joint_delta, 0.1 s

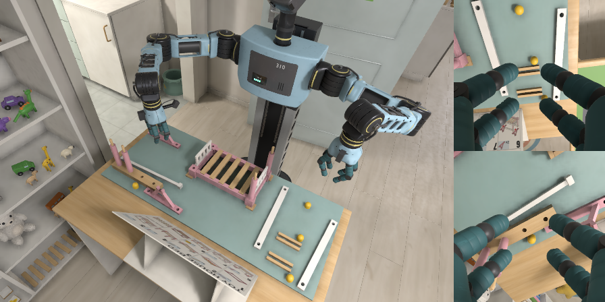R joints 95 47 -86 86 94 -97 -21, 530 -242 244, 0 2 -100, 49 87 1, 34, tips 19 -25 131, 19 25 131, -19 25 131, -19 -25 131. L joints 94 73 -71 106 98 -112 -64, 423 355 319, 0 0 -100, 15 99 0, 19, tips 19 17 131, 19 -17 131, -19 -18 131, -19 18 131. Torso joints 696. Base. Camera 1044 308 961, -60 -31 -74, -50 86 5

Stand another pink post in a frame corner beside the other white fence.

R485495490343470518346501t500500500i500500500m500500500r500500500 L505501493501501503500501t500500500i500500500m500500500r500500500 T501 B500500500
